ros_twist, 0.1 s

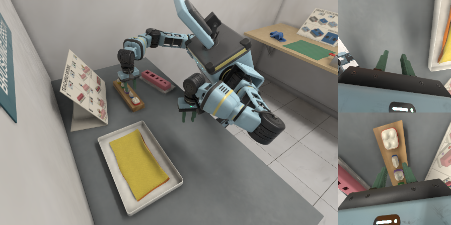R 601 -31 98, 0 0 -100, 96 29 0, 42. L 372 332 133, 1 0 -100, 98 -18 1, 35. Base. Camera 654 864 751, -23 -68 -70, -96 29 4

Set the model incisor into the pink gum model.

right_twist: {linear: {x: 0.008, y: 0.019, z: -0.030}, angular: {x: -0.03, y: -0.04, z: 0.00}}
right_gripper: {position: 0.042}
left_twist: {linear: {x: 0.000, y: 0.000, z: 0.000}, angular: {x: 0.00, y: 0.00, z: 0.00}}
left_gripper: {position: 0.035}
cmd_vel: {linear: {x: 0.000, y: 0.000}, angular: {z: 0.00}}
